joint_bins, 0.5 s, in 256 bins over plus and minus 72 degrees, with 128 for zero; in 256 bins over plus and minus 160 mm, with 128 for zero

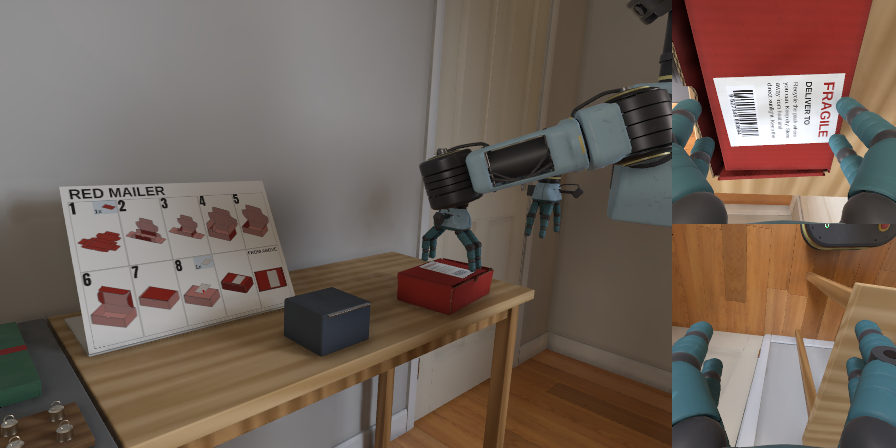R joints 94 88 -102 135 84 -84 -43, 338 -308 140, 0 0 -100, 0 100 0, 112, tips 19 -66 131, 19 66 131, -19 67 131, -19 -66 131. L joints 68 22 -81 96 67 -91 -107, 454 29 88, 7 0 -100, 100 2 7, 107, tips 19 51 131, 19 -73 125, -19 -70 125, -19 50 131. Torso joints 671. Base. Camera -44 1030 361, 64 -74 -18, -75 -66 4

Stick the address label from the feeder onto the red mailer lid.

128 128 128 128 128 128 128 255 128 128 128 128 128 128 128 128 128 128 128 128 128 128 128 128 129 127 128 201 128 128 128 128 139 131 128 137 131 128 128 128 128 128 128 128
